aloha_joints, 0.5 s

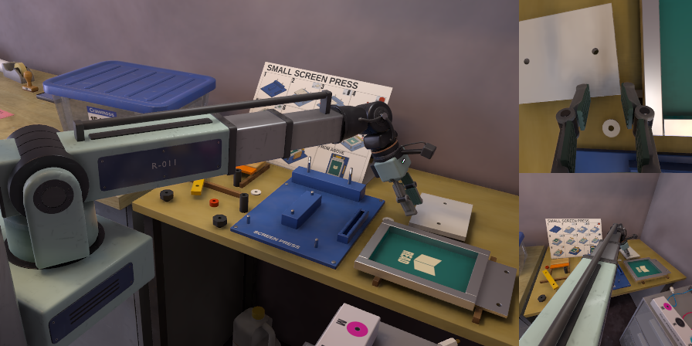R joints 30 89 105 111 -25 -68 -113, 662 -459 67, 12 -53 -84, -99 -1 -13, 35. Torso joints 681. Base. Camera -402 -645 644, 78 44 -45, 51 -86 4
[0.526, 1.552, 0.105, 0.111, -0.442, -1.180, -1.975, 0.37, 0.681, 0.000, 0.000, 0.000]

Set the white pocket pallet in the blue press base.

[0.590, 1.530, 0.097, 0.104, -0.561, -0.907, -1.917, 0.32, 0.681, 0.000, 0.000, 0.000]
